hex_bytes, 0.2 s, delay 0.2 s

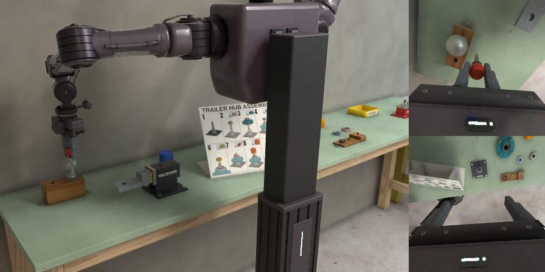R 418 118 1809, 0 100 0, 84 0 55, 110. L -435 481 1290, -1 100 0, 80 1 -60, 27. Base. Camera 658, 0 31 95, 100 0 0

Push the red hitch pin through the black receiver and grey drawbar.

80680280280080080000093A9BF7DB80A7EE636FFF800800800
